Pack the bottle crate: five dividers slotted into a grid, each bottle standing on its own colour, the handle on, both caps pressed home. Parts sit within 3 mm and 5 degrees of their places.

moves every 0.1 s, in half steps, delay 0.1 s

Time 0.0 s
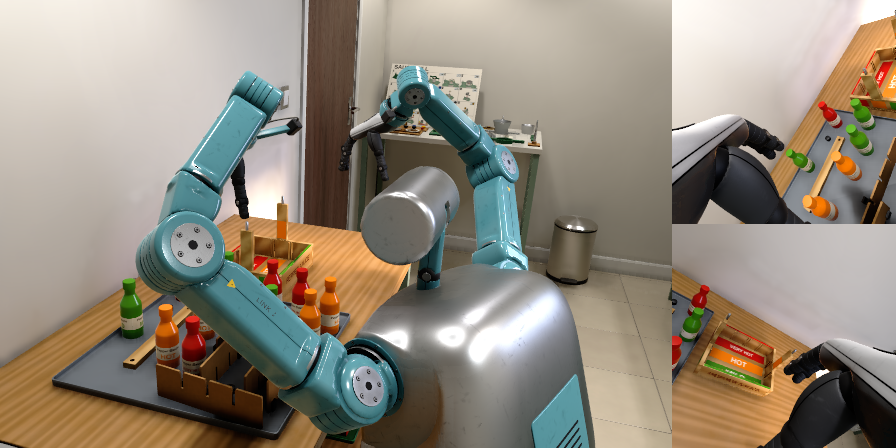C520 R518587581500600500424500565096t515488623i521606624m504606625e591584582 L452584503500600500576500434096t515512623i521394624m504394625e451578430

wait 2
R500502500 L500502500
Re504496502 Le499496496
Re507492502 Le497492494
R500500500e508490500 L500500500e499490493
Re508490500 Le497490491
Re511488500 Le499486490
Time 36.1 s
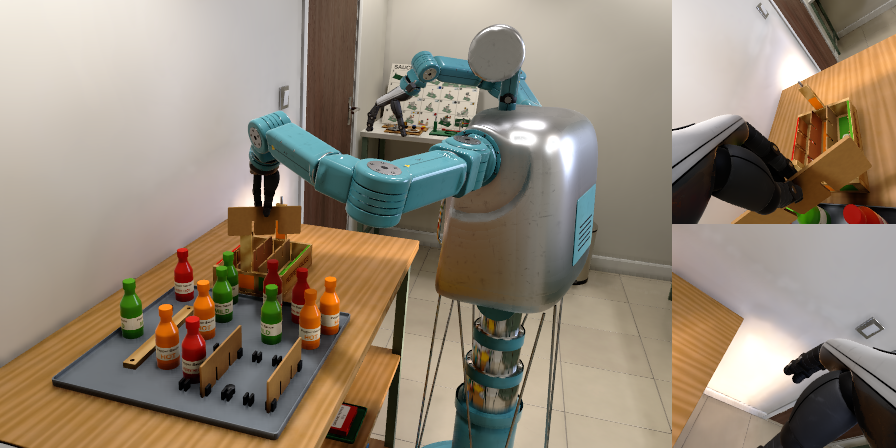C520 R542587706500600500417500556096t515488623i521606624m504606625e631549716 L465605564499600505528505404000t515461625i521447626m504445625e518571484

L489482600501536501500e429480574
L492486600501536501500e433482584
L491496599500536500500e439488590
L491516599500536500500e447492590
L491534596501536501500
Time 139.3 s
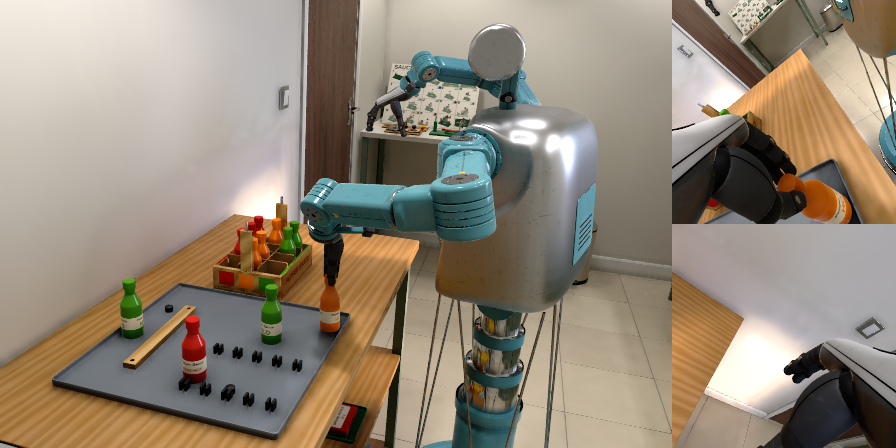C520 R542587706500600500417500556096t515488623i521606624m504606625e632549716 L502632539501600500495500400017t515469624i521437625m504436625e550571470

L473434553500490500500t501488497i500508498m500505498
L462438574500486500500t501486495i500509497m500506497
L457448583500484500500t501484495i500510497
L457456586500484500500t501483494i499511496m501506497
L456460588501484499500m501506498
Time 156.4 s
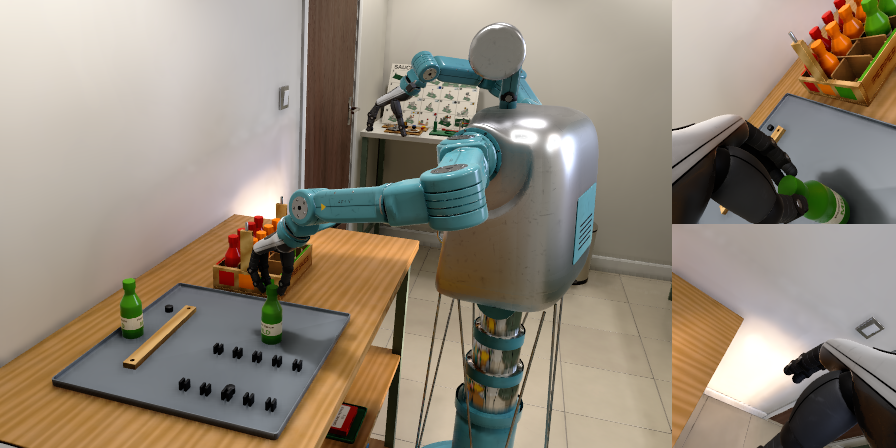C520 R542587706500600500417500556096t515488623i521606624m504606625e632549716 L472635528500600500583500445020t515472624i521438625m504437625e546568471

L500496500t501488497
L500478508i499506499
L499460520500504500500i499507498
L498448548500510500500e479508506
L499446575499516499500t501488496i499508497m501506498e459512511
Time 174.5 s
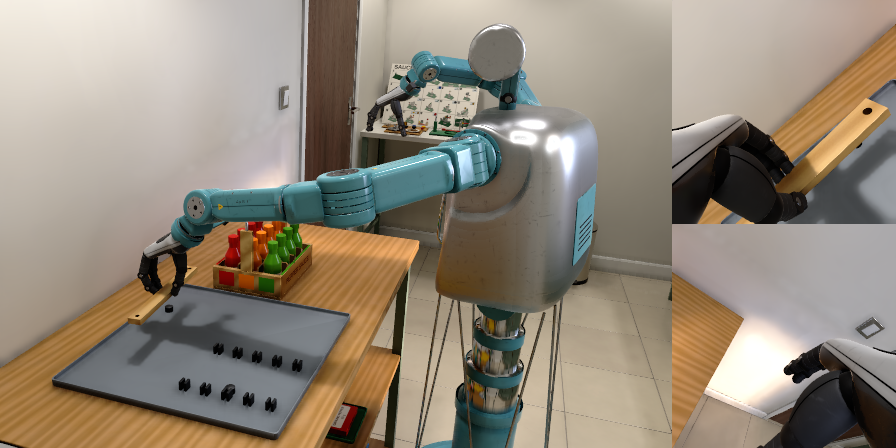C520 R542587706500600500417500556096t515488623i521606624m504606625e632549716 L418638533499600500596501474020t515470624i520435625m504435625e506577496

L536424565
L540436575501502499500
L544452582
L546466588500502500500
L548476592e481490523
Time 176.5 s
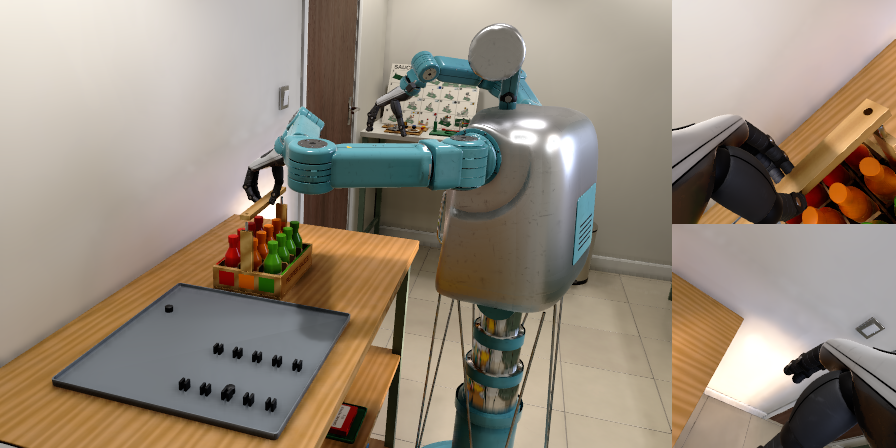C520 R542587706500600500417500556096t515488623i521606624m504606625e632549716 L460615611499600500596501470020t515470624i520435625m504435625e491573530

L500502500
L503506500500504500500
L504510499500506500500
L503514500
L500514500
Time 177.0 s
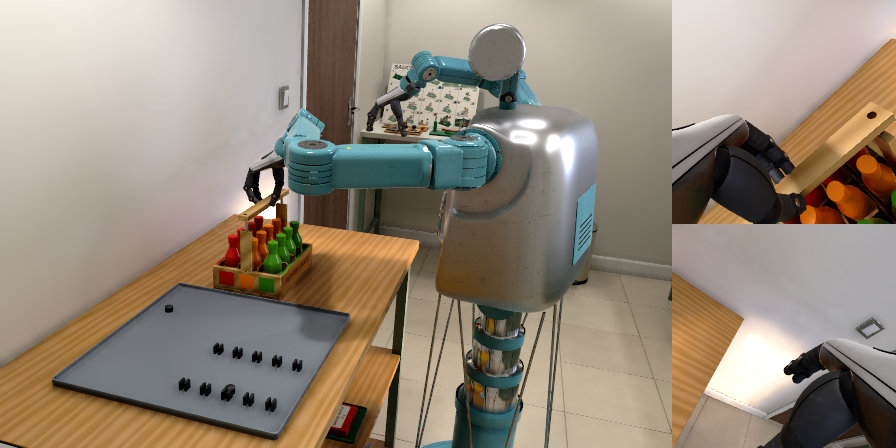C520 R542587706500600500417500556096t515488623i521606624m504606625e632549716 L461616611499600500595501468020t514471624i520436625m503435625e491573529

L500514500
L500514500
Lt502477492
hold
hold
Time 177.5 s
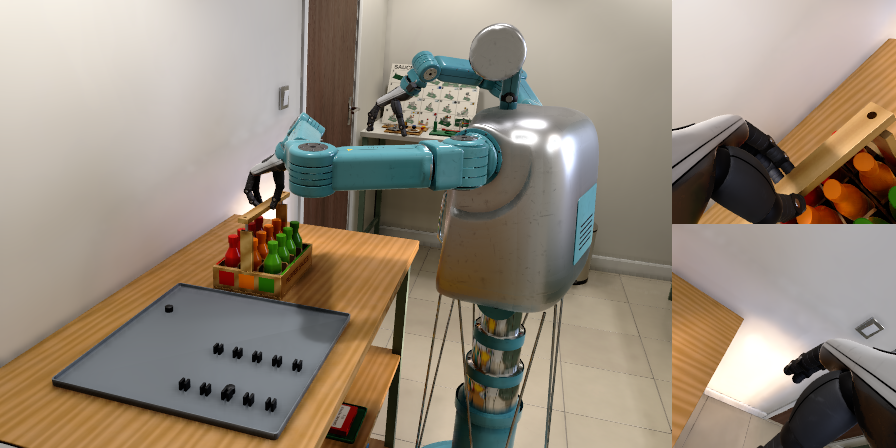C520 R542587706500600500417500556096t515488623i521606624m504606625e632549716 L461618611498600501595502468020t513471624i520436625m503435625e491574529

L501504499
L500496500
L500496500
L500496500
hold
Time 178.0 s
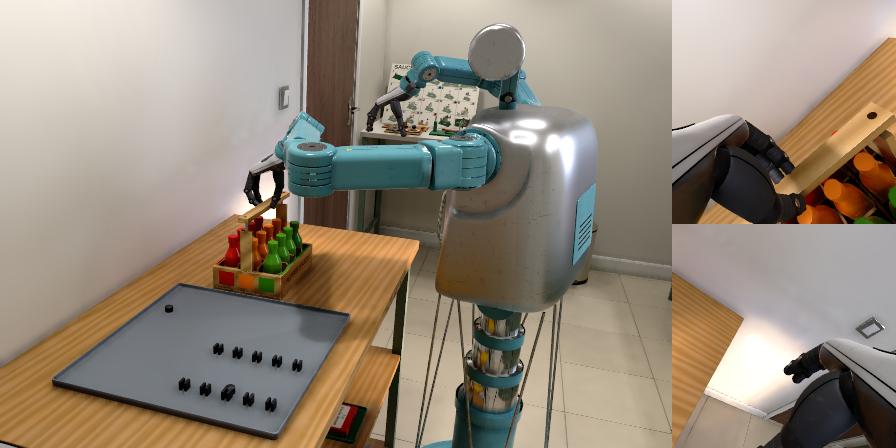C520 R542587706500600500417500556096t515488623i521606624m504606625e632549716 L461617611499600500595501468020t514471624i520436625m503435625e491574529

hold
L497496500500496500500
L497492500501492499500
L500498500
L500508500t503477492m501510496
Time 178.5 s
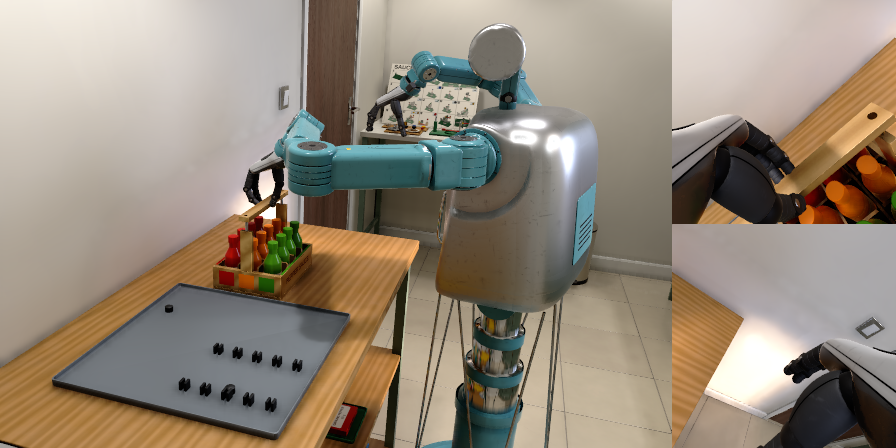C520 R542587706500600500417500556096t515488623i521606624m504606625e632549716 L460616611500600501596501471020t514471624i520436625m503435625e491574530

L500514500
L500514500
L500510500
hold
hold
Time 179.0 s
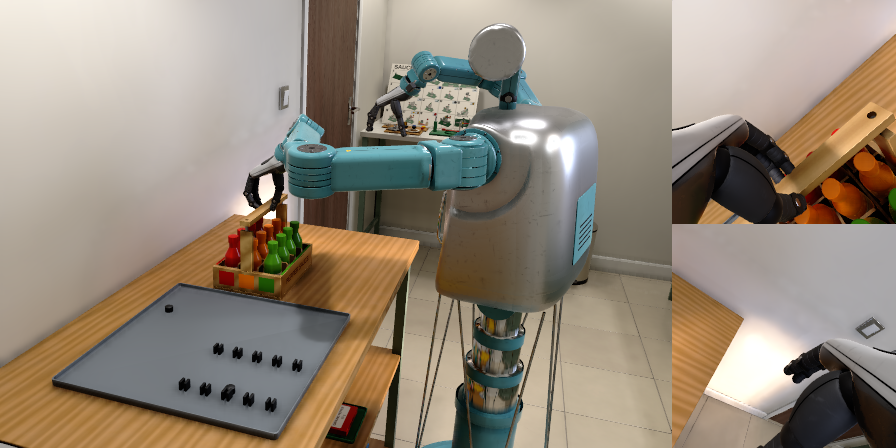C520 R542587706500600500417500556096t515488623i521606624m504606625e632549716 L460619611500600501596501471020t514471624i521436625m504435625e491575530

hold
L500506500
L500512500501500499500
L500516500e500500497
L500516500t502483495i500510497m500507497
L500510500t501494499i500503499m500503499
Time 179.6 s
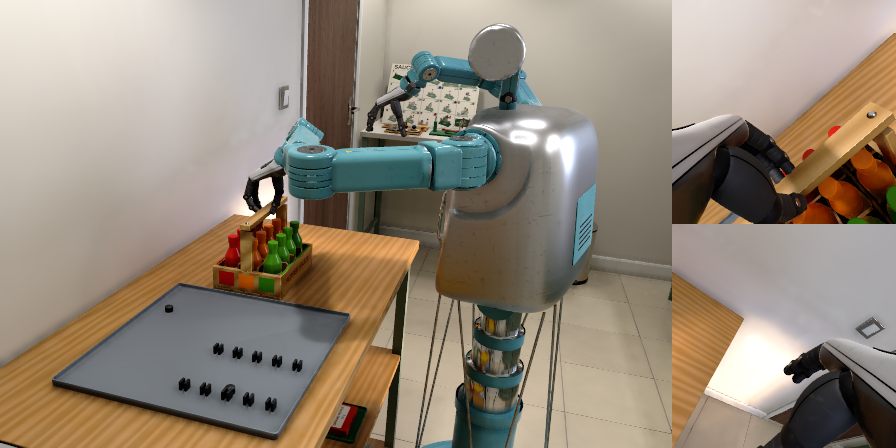C520 R542587706500600500417500556096t515488623i521606624m504606625e632549716 L460622611500600502596500471020t514471624i521436625m504435625e491575529

L500506500t500501500i500499500m500499500
Lt500501500i500499500m500499500
Lt500501500i500498500m500498500
Lt500502500i500498500m500498500
Lt500506500i500494500m500494500
hold
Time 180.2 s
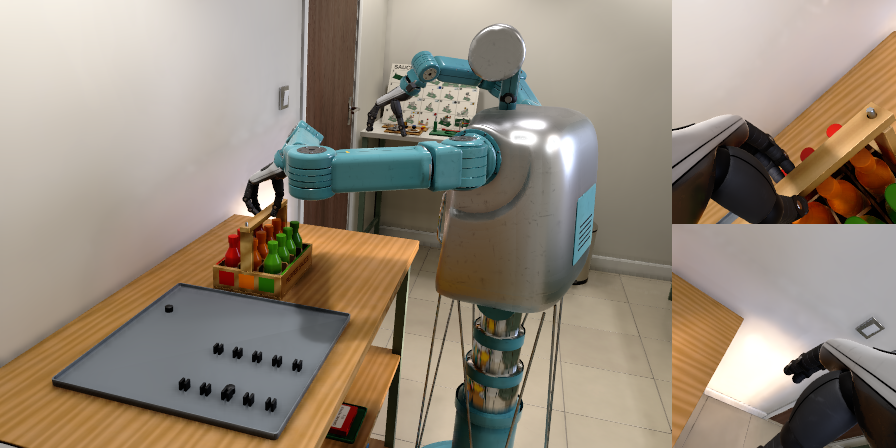C520 R542587706500600500417500556096t515488623i521606624m504606625e632549716 L460623611500600502596500471029t514475625i521432625m504431625e491576529

hold
L500480500t501498500i500502500m500502500
L497460497t501493499m500502500
L486444483500494500500t501497500i500501500
L467444462500488500500t500496499i500501500m500501500
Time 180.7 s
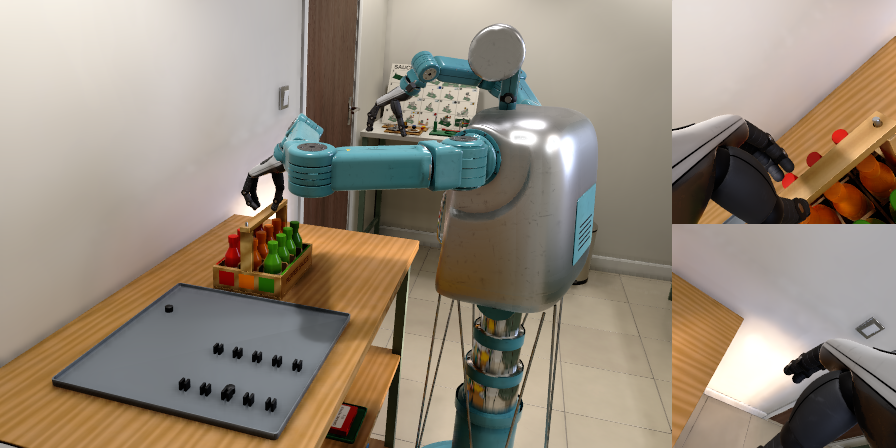C520 R542587706500600500417500556096t515488623i521606624m504606625e632549716 L460617610500600502596500471030t515475624i521430625m504430625e491574529

L448464444500482500500t500501500m500501500
L437492430500478500500
L432512424500476500500e511496462
L432522424499478501500e510500469
L433530425497478500500
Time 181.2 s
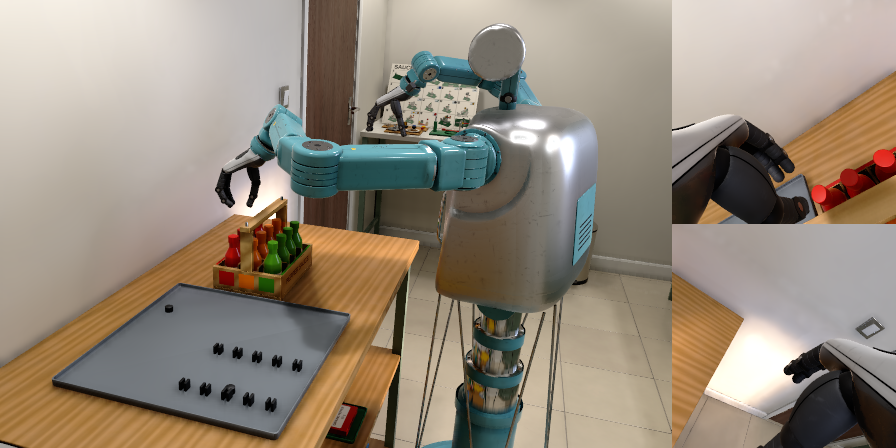C520 R542587706500600500417500556096t515488623i521606624m504606625e632549716 L445613594500600502599500489029t515475624i521431625m504431625e493572521

L435536427499476499500
L435536427500476500500
L436538428499478501500
L437544430499480501500
L439548431499480501500
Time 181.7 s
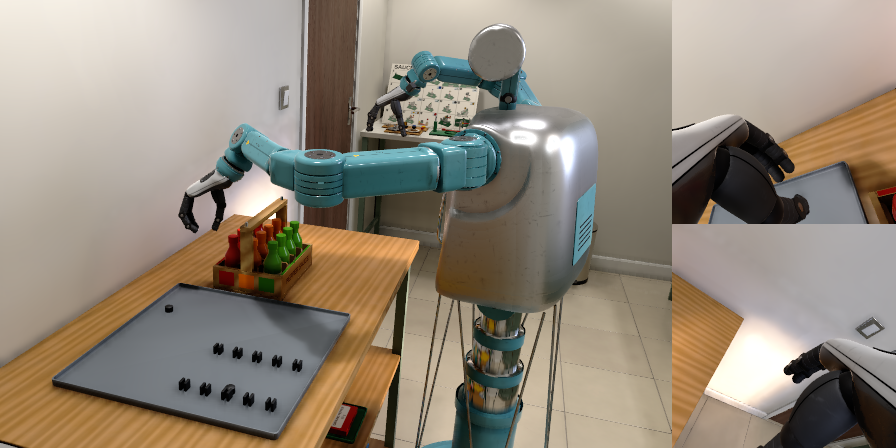C520 R542587706500600500417500556096t515488623i521606624m504606625e632549716 L428622574501600501599499510029t515475624i521431625m504431625e494575516

L441556434499480501500e500512503
L447564440499480501500
L455574449499484501500
L465580459499488501500
L477574475499492501500
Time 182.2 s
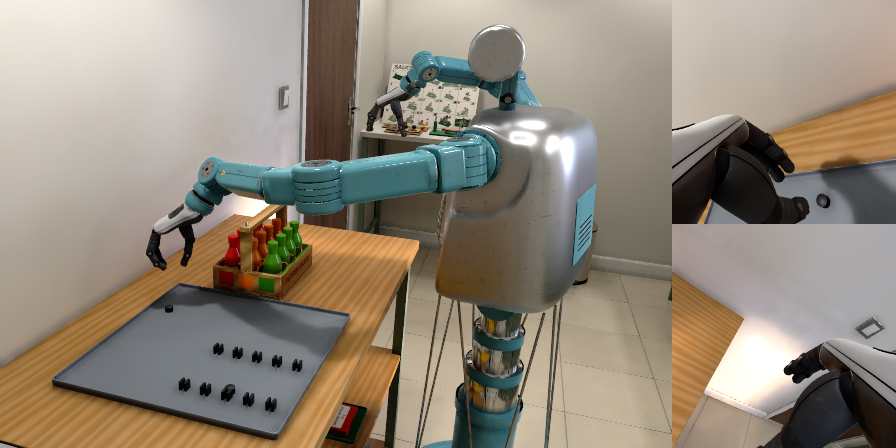C520 R542587706500600500417500556096t515488623i521606624m504606625e632549716 L414639559501600500596499526029t515475624i521431625m504431625e494580518

L489560488
L497534497501498501500
L500512500
hold
hold
L500514503
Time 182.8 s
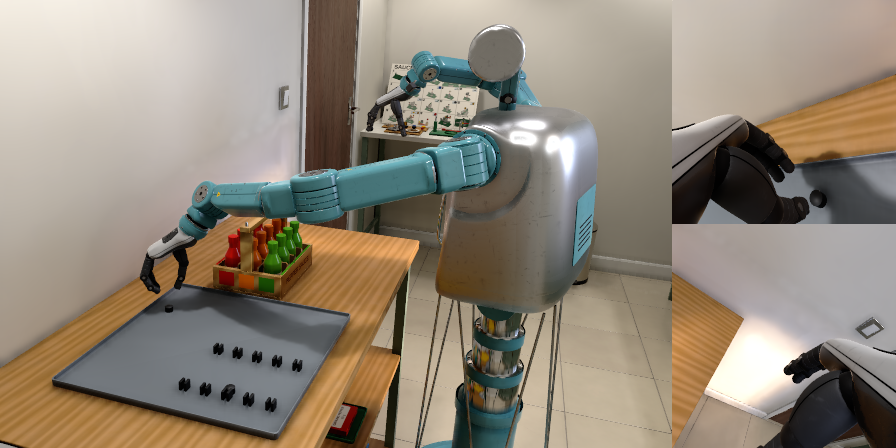C520 R542587706500600500417500556096t515488623i521606624m504606625e632549716 L411650556500600500596500529029t515475624i521431625m504431625e494585522

L500530503
L500542503
L501546501t500498500i500502500m500502500
L501544501t500496500i500504500m500505500
L500534500i500504500
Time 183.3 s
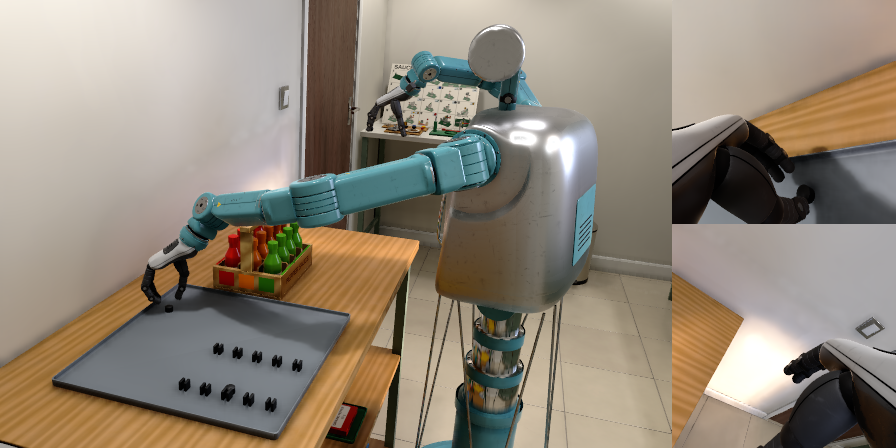C520 R542587706500600500417500556096t515488623i521606624m504606625e632549716 L412659557500600500596500529027t515474624i521432625m504432625e494590525

L500520500t500496500i500504500m500505500
Lt500496500i500504500m500505500
Li500504500m500505500
Lt500497500i500505500m500505500
Lt500497500i500505500m500505500
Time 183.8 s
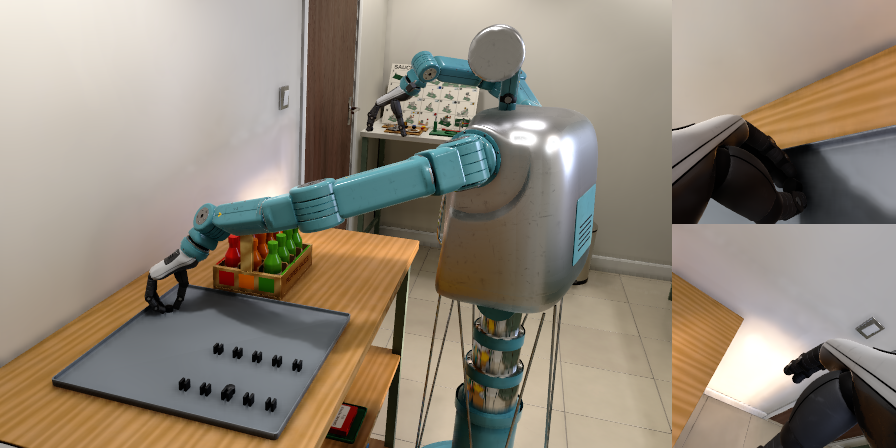C520 R542587706500600500417500556096t515488623i521606624m504606625e632549716 L412663557500600500596500529015t515469624i521438625m504439625e494591526

Lt500501500i500505500m500502500
Lt500497499i500501499m500500499
Lt500492498i500502499m500501499
Lt501489497i500503498
Lt501493498i500503499
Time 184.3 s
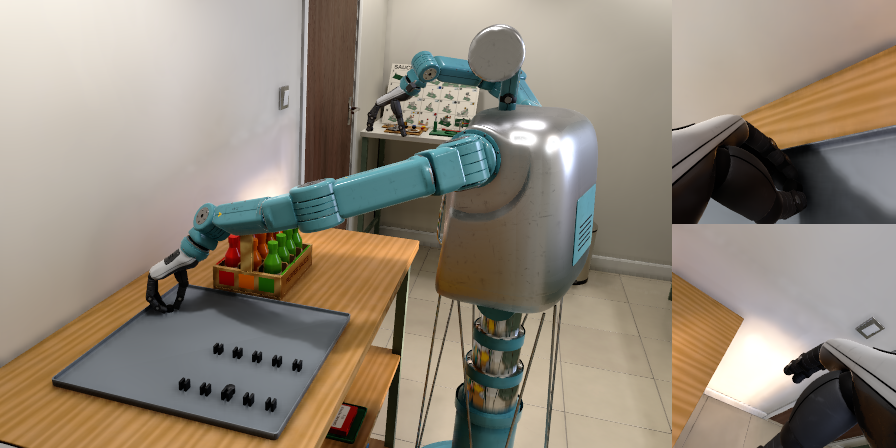C520 R542587706500600500417500556096t515488623i521606624m504606625e632549716 L412662557500600500596500529012t515467624i521440625m504441625e494591526

L500496500i500504499m501504499
L500478500i500505499
L501454501500502500500t500494499e498472486
L507428504
L515412510500504500500
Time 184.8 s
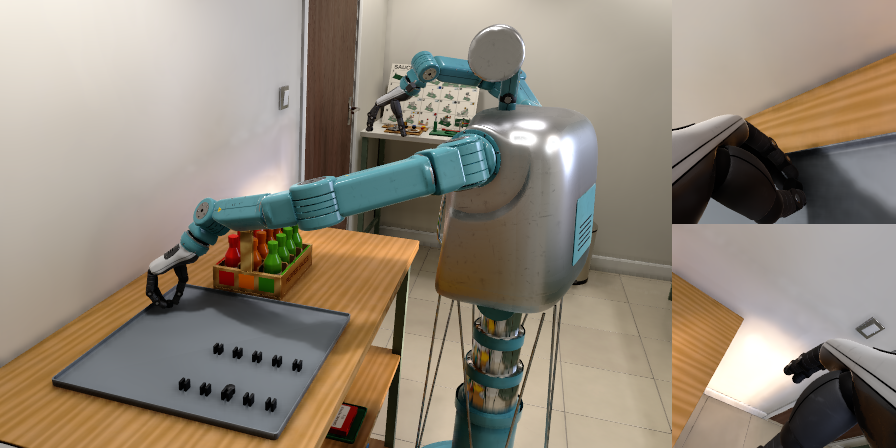C520 R542587706500600500417500556096t515488623i521606624m504606625e632549716 L412656557500600500596500529011t516467624i521441625m505441626e494586522

L529408519500508500500
L541410527499510499500t500492497
L551416534499512499500t500491497
L558424539500514497500t501490497i499505498m500504498
L565430543501516499500
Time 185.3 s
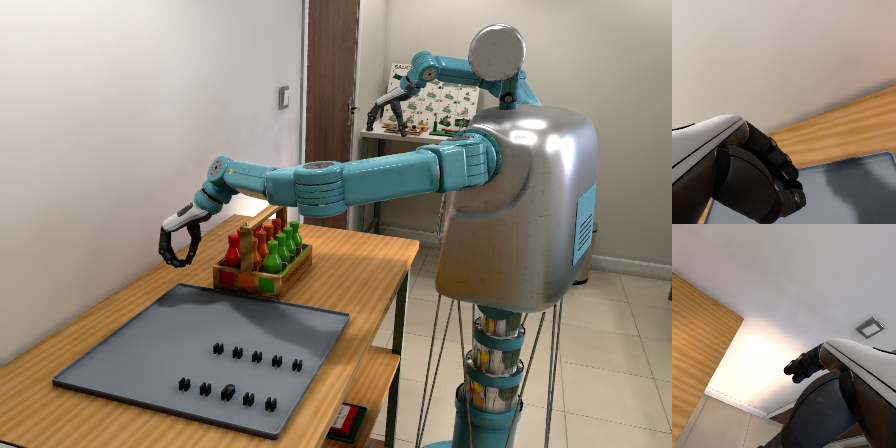C520 R542587706500600500417500556096t515488623i521606624m504606625e632549716 L420635562499600499598501522011t516467624i521441625m505441626e495579515

L569436545501518499500e508474479
L572442548499518499500e505474487
L575446551499518499500
L576450552500518497500
L575458551500518497500
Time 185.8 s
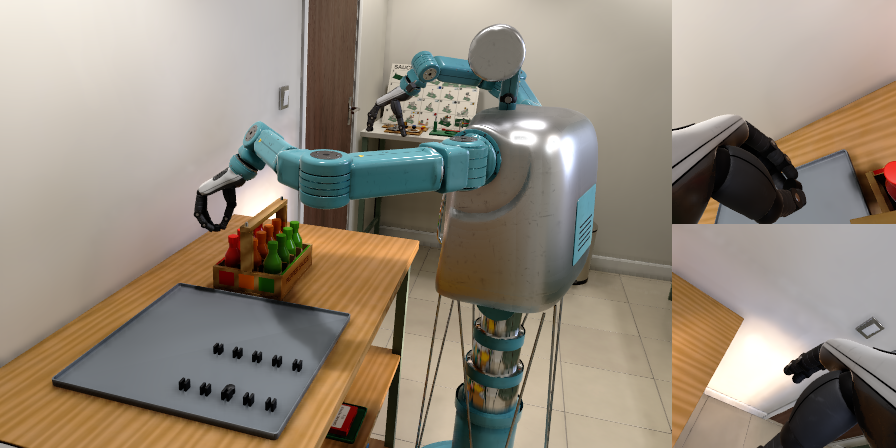C520 R542587706500600500417500556096t515488623i521606624m504606625e632549716 L438618574499600500600501506011t516467624i521441625m504442625e497573510

L561484542500516497500
L543506528501510499500
L522512515500506497500t500492498i500504499
Lt500494498i500503499m500503499
L501502501
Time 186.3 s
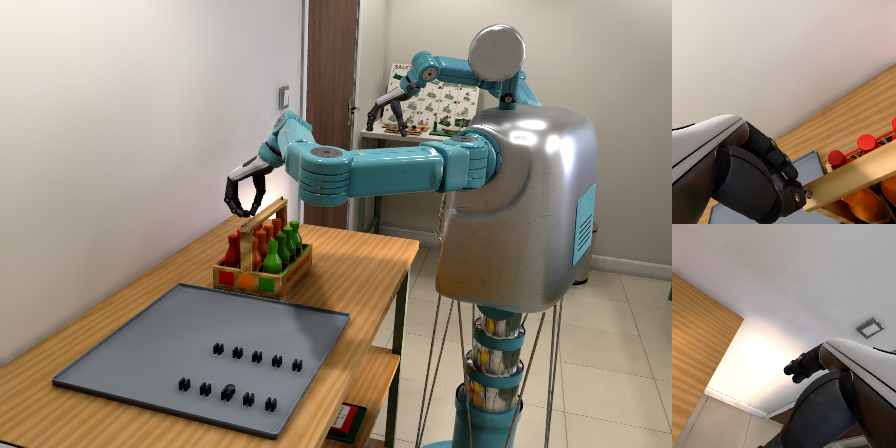C520 R542587706500600500417500556096t515488623i521606624m504606625e632549716 L452614584500600500600500494011t516467624i521441625m504442625e497572511

hold
hold
hold
L499510501
L498518504
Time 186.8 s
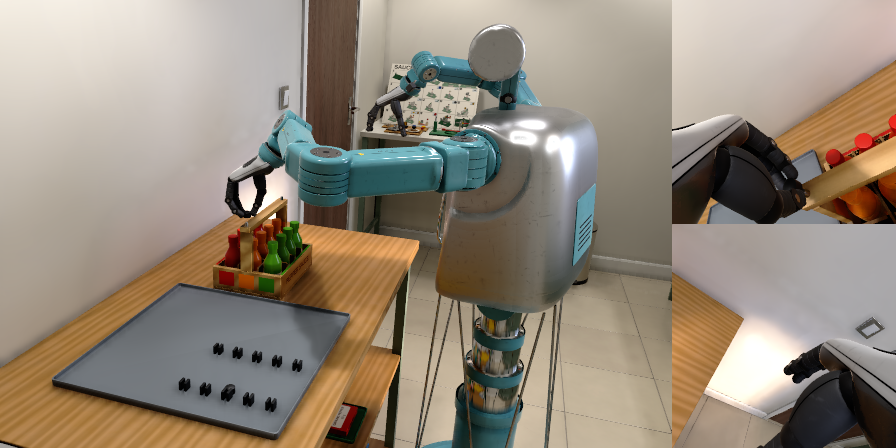C520 R542587706500600500417500556096t515488623i521606624m504606625e632549716 L452614584501600500600499494011t516467624i521441625m504442625e497572511

L498518504
L499512501
L499510499
L500508500
L500504500
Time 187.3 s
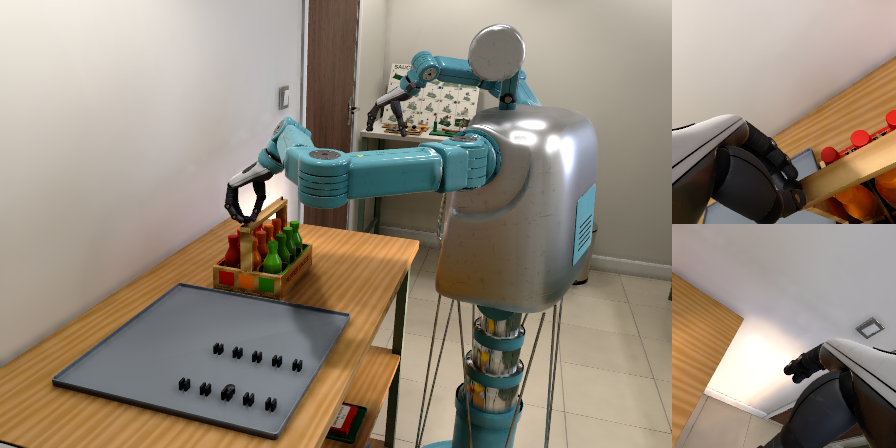C520 R542587706500600500417500556096t515488623i521606624m504606625e632549716 L452618584501600500600499494011t516467624i521441625m504442625e496574512

L500502500
hold
hold
L500502500
Lt500495499i500503499m500502499
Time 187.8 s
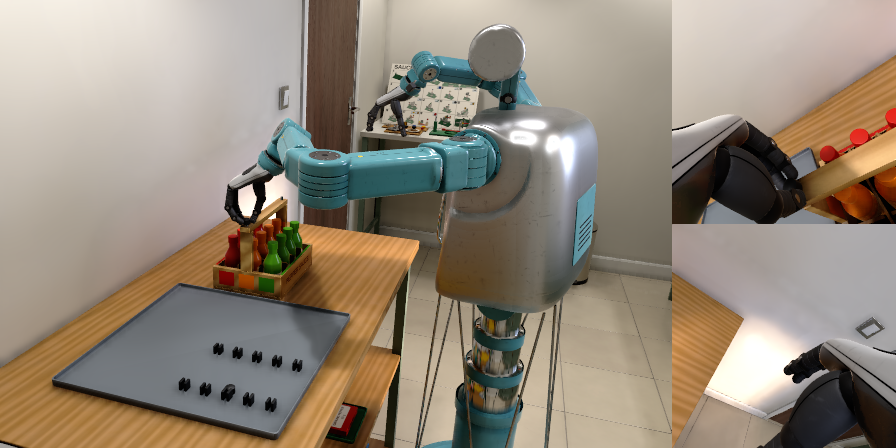C520 R542587706500600500417500556096t515488623i521606624m504606625e632549716 L452619584501600500600499494011t516467624i521441625m504442625e496574512

L500504500t500498500i500501500m500501500
Lt500501500i500499500m500499500
Lt500501500i500498500m500498500
Lt500502500i500498500m500498500
Lt500502500i500497500m500497500
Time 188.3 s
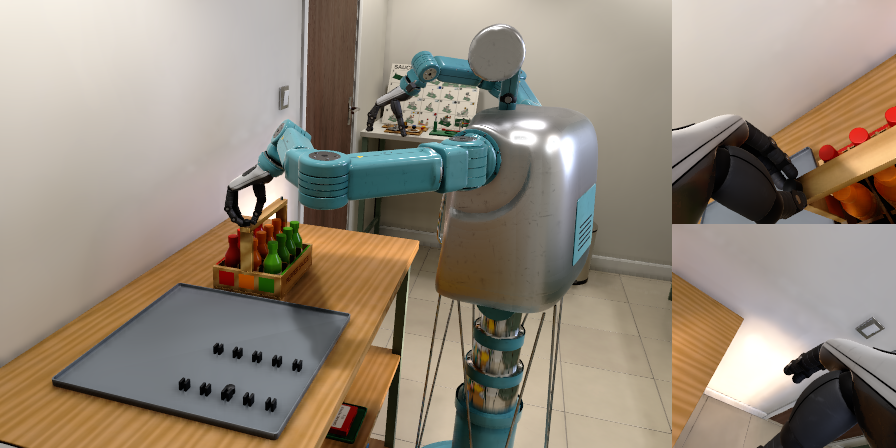C520 R542587706500600500417500556096t515488623i521606624m504606625e632549716 L452619584501600500600499494015t516469624i521439625m504440626e496574512

Lt500506500i500494500m500493500
Lt500504500m500493500
Li500496500
L500498500i500498500
L500484500
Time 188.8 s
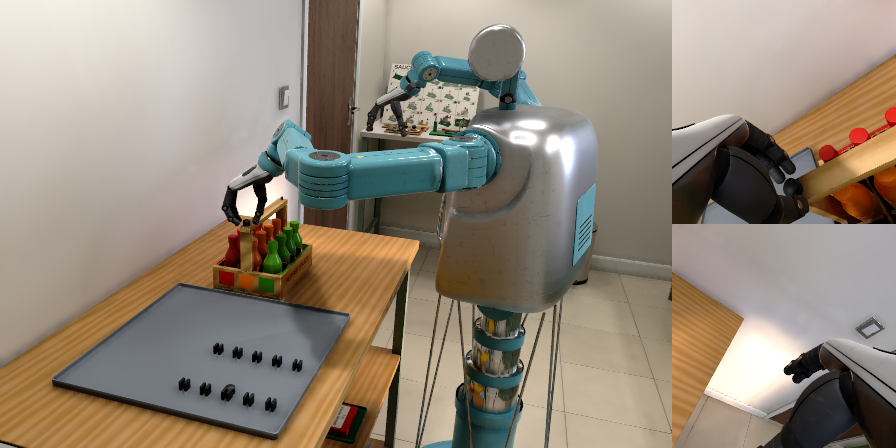C520 R542587706500600500417500556096t515488623i521606624m504606625e632549716 L452619584501600500600499494026t516474624i521433625m504432626e496574512

L497470500
L486470499
L472482499
L473502498
L483516499
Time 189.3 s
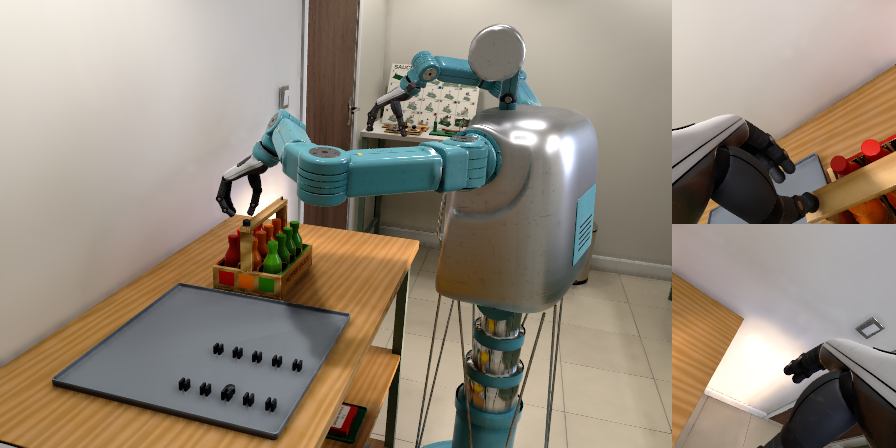C520 R542587706500600500417500556096t515488623i521606624m504606625e632549716 L448614584501600500600499494027t515474624i521432625m504432626e496573513

L494520500
L497516500
L500516500e500498500
L499520499
L500520497
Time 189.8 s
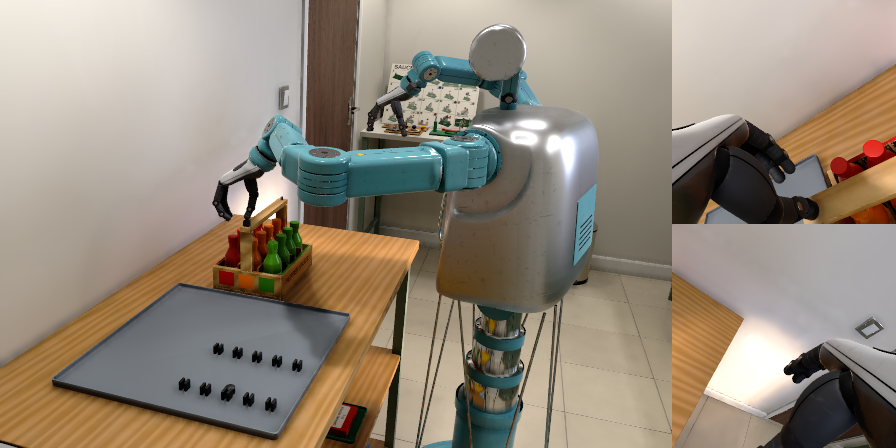C520 R542587706500600500417500556096t515488623i521606624m504606625e632549716 L447616584500600500600500494027t515474624i521432625m504432626e496573513

L500518497
L499512499
L499502499
L504490499t501500501
L513480499
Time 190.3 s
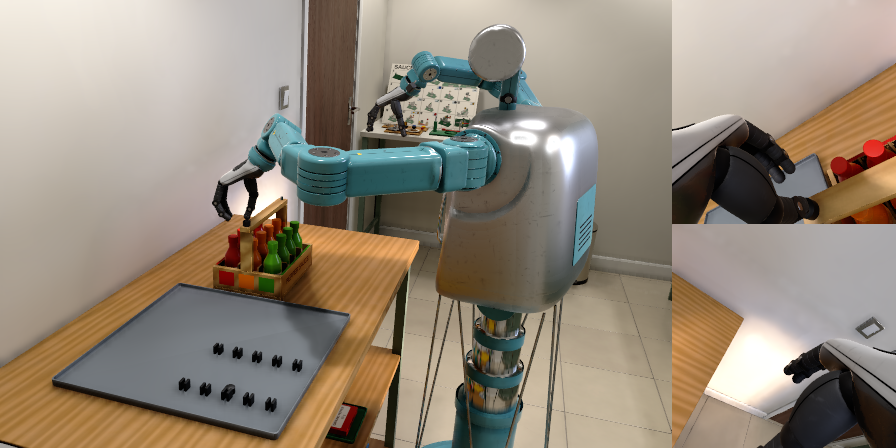C520 R542587706500600500417500556096t515488623i521606624m504606625e632549716 L447616584501600500600499494027t515474624i521432625m504432626e496573513

L524486499
L530502500
L521516499
L508522500t500496499i500502500m500504499
L501522501t500493499i500505500m500506499
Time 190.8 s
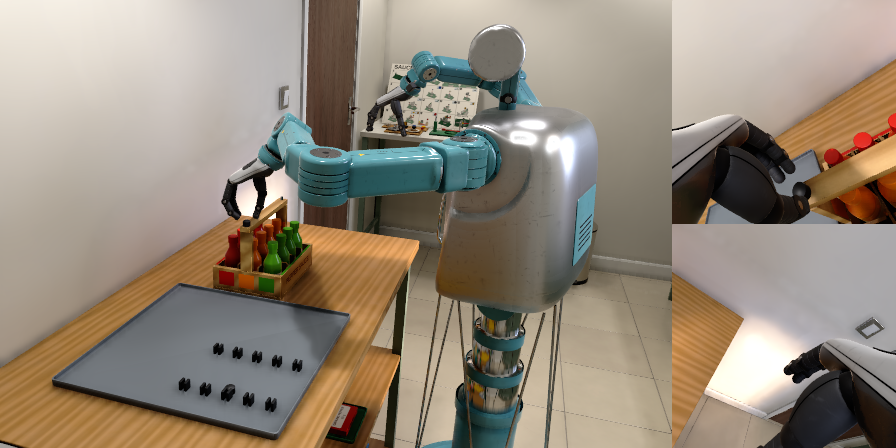C520 R542587706500600500417500556096t515488623i521606624m504606625e632549716 L452616584501600500600499494027t516474625i521432625m504432626e496573511

L500520500m500506500
L500514500i500505500m500505500
Lt499497500i500505500m500505500
Lm500503500
Lt499500500i500501500m500500499
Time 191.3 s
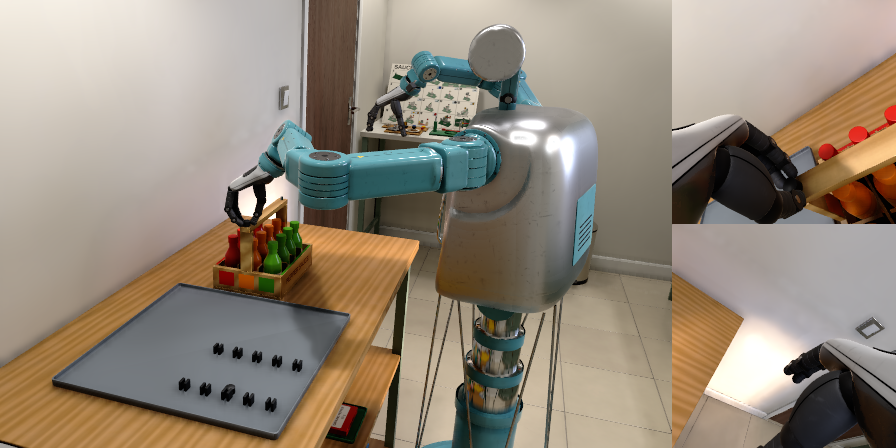C520 R542587706500600500417500556096t515488623i521606624m504606625e632549716 L452620584501600500600499494013t515468624i521439626m504440625e497574511

Lt501496499i500502499m500501499
Lt501492497i500505498m500502499
Lt501491497
Lt501493498m500503499
Lt500495499
Li499504499
hold
L500496500
L500494500
hold
Lt500493498
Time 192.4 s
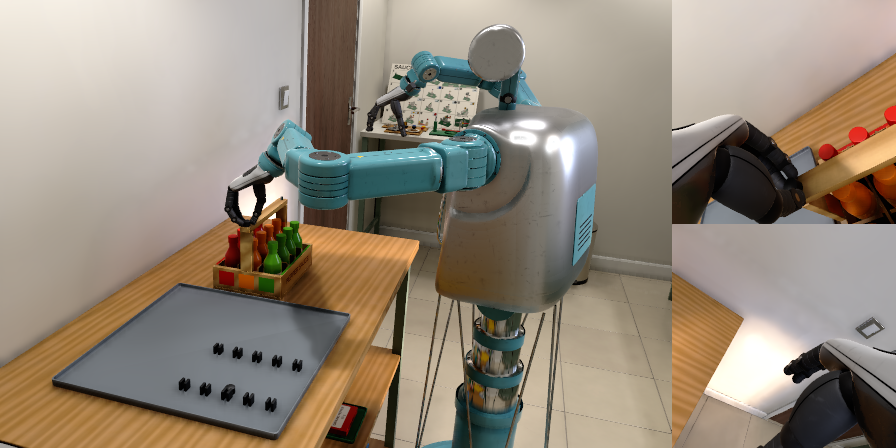C520 R542587706500600500417500556096t515488623i521606624m504606625e632549716 L452619584501600500600499494012t516467624i521440625m504441625e497574511

Lt500492497i500505498
L500496500t501491497i500506498m501503499
Lt500493498i500505498m500502499
L500498500t500498500i500501500m500501500
L500502500t500501500i500499500m500499500
Lt500501500i500498500m500498500
Lt500502500i500497500m500498500
Lt500503500i499497500m500497500
Lt500506500i500494500m500494500
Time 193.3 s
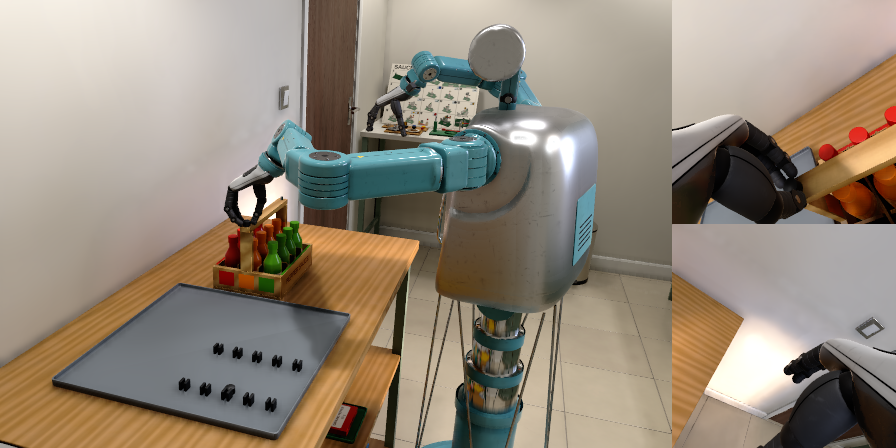C520 R542587706500600500417500556096t515488623i521606624m504606625e632549716 L452619584501600500600499494016t516469624i521438625m504439625e497574511

Lt500505500i500495500m500494500
hold
hold
L500480500
L500462492t500501500i500499500m500499500
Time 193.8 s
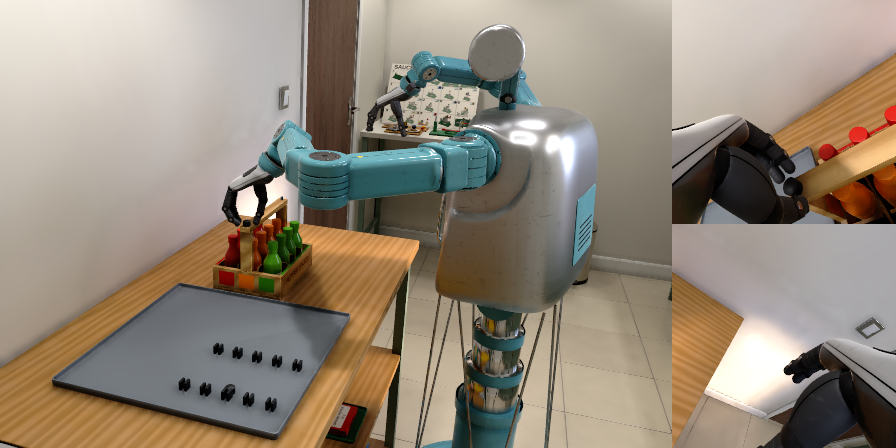C520 R542587706500600500417500556096t515488623i521606624m504606625e632549716 L452619584501600500600499494027t515474624i521432625m504432625e497574511

L503458462500506500500
L504468428500512500500
L505492405500516500500
L508518397500518500500
L507534396500520500500
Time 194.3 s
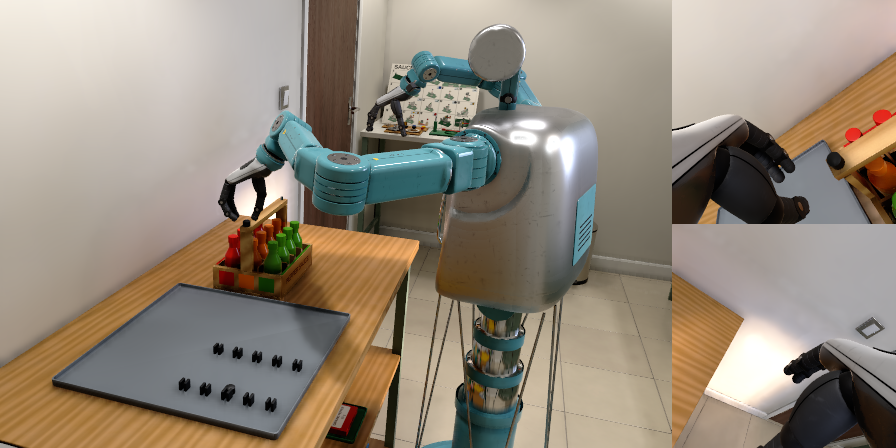C520 R542587706500600500417500556096t515488623i521606624m504606625e632549716 L453613568500600500599500485028t515475624i521431625m504431625e504572499

L505538397500518500500
L506542398500518500500
L506544398501518499500
L506544398501518499500e574496453
L506544398500516500500
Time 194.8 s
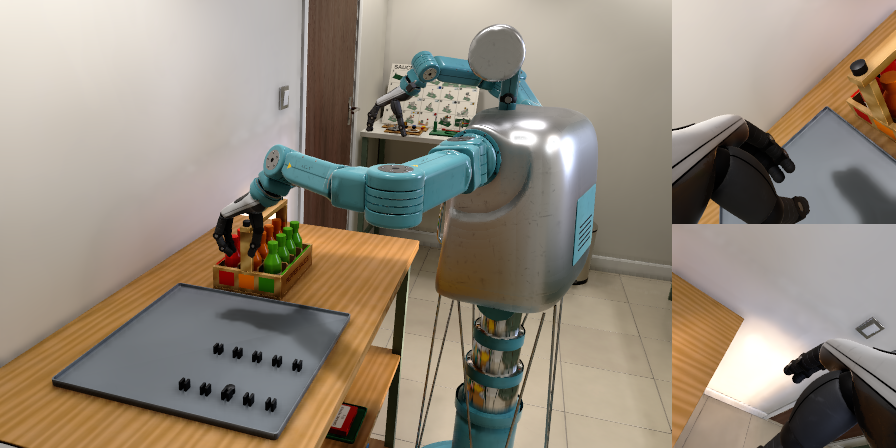C520 R542587706500600500417500556096t515488623i521606624m504606625e632549716 L455623541500600500595500468028t515475624i521431625m504431625e525571480

L506544398500516500500
L506546398500518500500
L505544400500518500500
L505544400500518500500
L506544398500518500500e524518491
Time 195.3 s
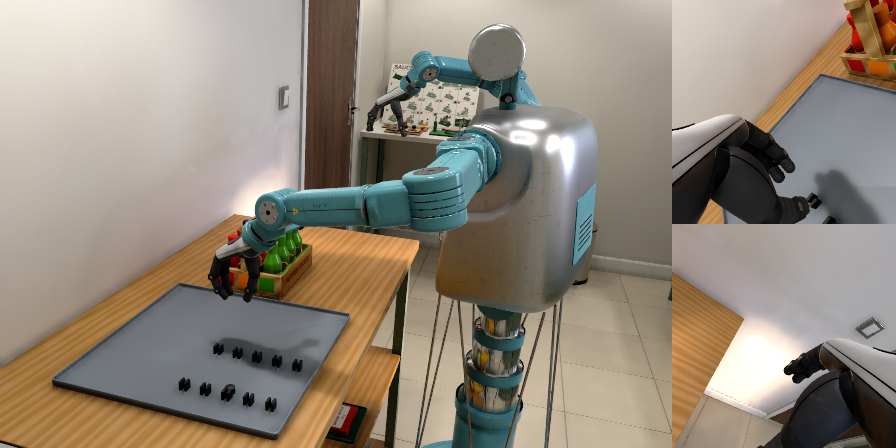C520 R542587706500600500417500556096t515488623i521606624m504606625e632549716 L456635514500600500589500454028t515475624i521431625m504431625e540569473

L506544398499518501500
L506546401499520501500
L506544404499518499500
L504536419500516500500
L502526438499512501500
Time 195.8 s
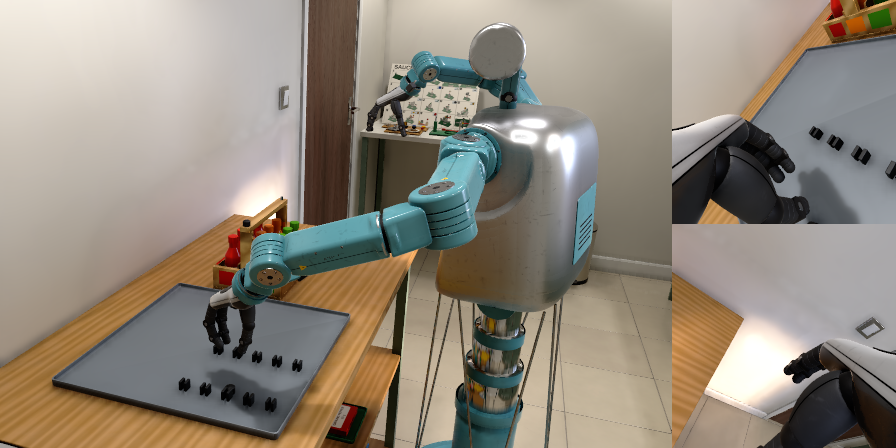C520 R542587706500600500417500556096t515488623i521606624m504606625e632549716 L458647488501600500580500441028t515475624i521431625m504431625e543575472

L501514466
L500504489
hold
L500500500500502500500
hold
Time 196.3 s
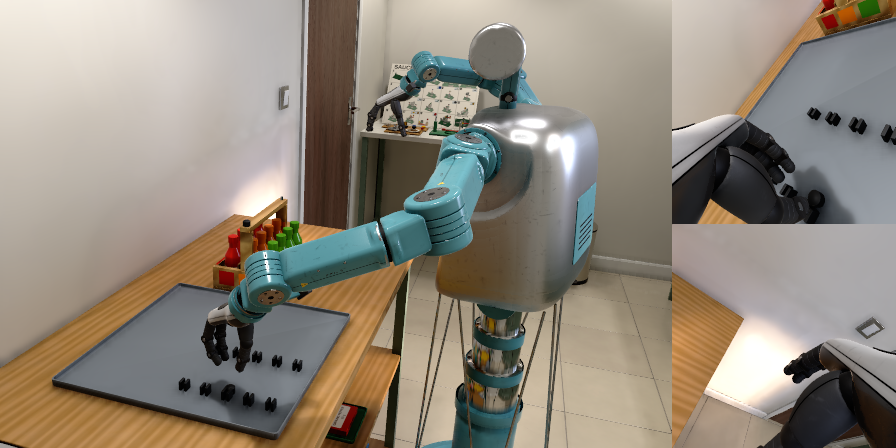C520 R542587706500600500417500556096t515488623i521606624m504606625e632549716 L458649481500600500578500437028t515475624i521431625m504431625e542578472

hold
L500516500
L499532501
L497542500499498499500
L497546500t500498500i500502500m500503500
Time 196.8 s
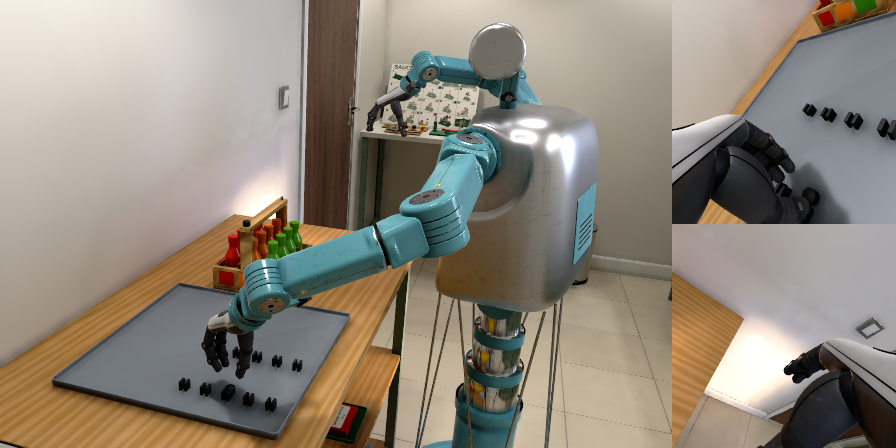C520 R542587706500600500417500556096t515488623i521606624m504606625e632549716 L458654482500600500578500437028t515475624i521431625m504431625e540579473

L500544500500500500500t500496500i500505500m500505500
L500536500
L500520500t500496500i500505500m500505500
Lt500497500i500505500m500505500
Lt500497500i500505500m500505500
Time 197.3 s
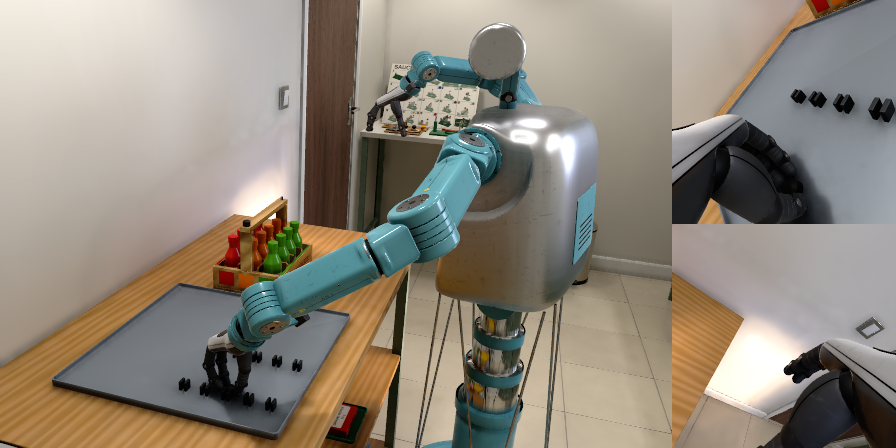C520 R542587706500600500417500556096t515488623i521606624m504606625e632549716 L458663482500600500578500437018t515470624i521437625m504437625e537582475

Lt500497500i500505500m500505500
Lt500497500i500505500m500505500
Lt500501500i500500499m500505500
Lt500497499i500502499m500501499
Lt500492498i499504499
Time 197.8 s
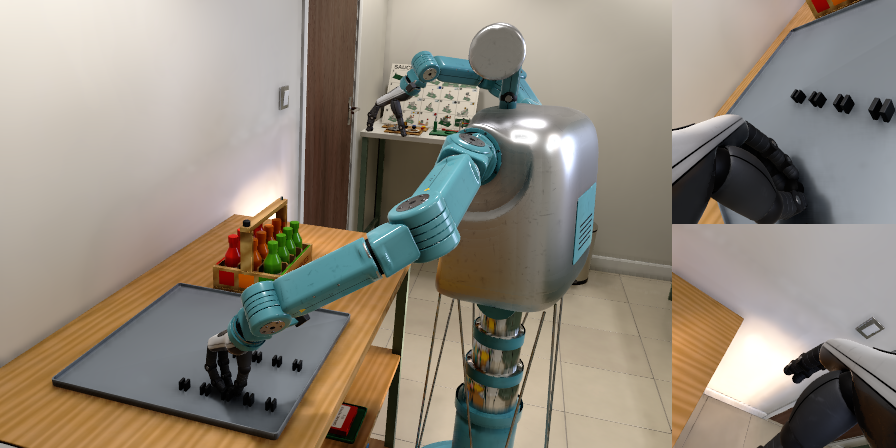C520 R542587706500600500417500556096t515488623i521606624m504606625e632549716 L458662482500600500578500437013t516470625i521441625m504444626e537582475

Lt500491498i499505499
Lm501502499
L500496500i500506498m501503499
L500478500
L500454503
